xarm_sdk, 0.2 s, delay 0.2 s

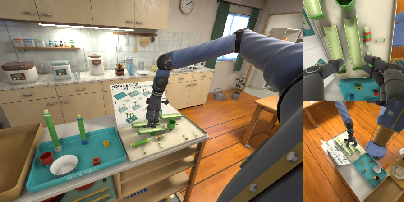R 646 -322 116, 15 13 -98, -82 56 -5, 56, tips 0 -40 176, 15 38 178, -15 38 178. Base. Camera 173 191 595, 60 -67 -44, -73 -69 5
arm.set_servo_cartesian([646.3, -322.5, 116.5, -176.8, 11.0, -123.8])
arm.set_gripper_position(311)
arm.move_thumb(0.0, -39.8, 176.1)
arm.move_index(15.2, 38.4, 177.9)
arm.move_middle(-15.2, 38.4, 178.2)
base.move(0.0, 0.0, 0.0)

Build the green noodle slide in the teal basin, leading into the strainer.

arm.set_servo_cartesian([630.9, -345.2, 101.6, -174.6, 7.9, -111.1])
arm.set_gripper_position(309)
arm.move_middle(-15.2, 38.4, 178.1)
